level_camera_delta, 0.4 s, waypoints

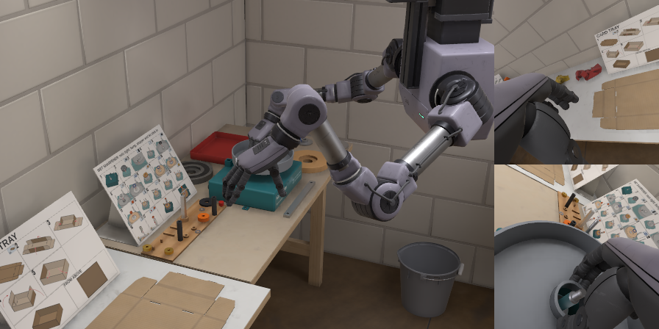R 42 1057 2297, 0 100 0, -80 0 -60, 41, tips 15 14 124, 23 71 125, 5 69 125, -12 43 56, -28 40 51. L 10 675 1274, 0 100 0, 99 0 12, 96, tips 15 12 123, 26 -105 124, 5 -106 125, -16 -106 122, -40 -102 103. Base. Camera 1202, -1 43 90, 100 1 0

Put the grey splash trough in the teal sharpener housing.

R500540499500500500486t503540488i498478493m500481492r500500500l500499500 L500500500 B501499500
